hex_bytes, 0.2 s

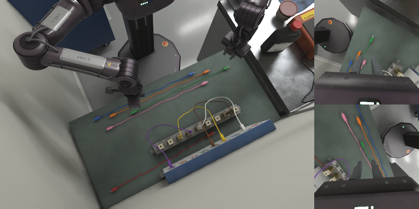R -97 960 235, 1 100 -1, -11 1 99, 26. L 326 959 445, 1 100 -1, 72 -1 -69, 26. Base. Camera 1143, 0 98 22, 100 0 0

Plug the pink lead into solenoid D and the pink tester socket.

7F87EB80A800800800C407F381280780C803800C407BD7F4800
